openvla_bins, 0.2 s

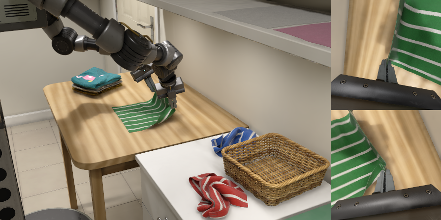R 33 -21 1586, 17 70 70, 96 -28 4, 2. L -57 -98 1765, 42 80 43, -82 54 -20, 2. Camera 691, -2 -91 -40

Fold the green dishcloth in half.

141 136 138 123 131 127 12 141 135 138 128 126 132 1
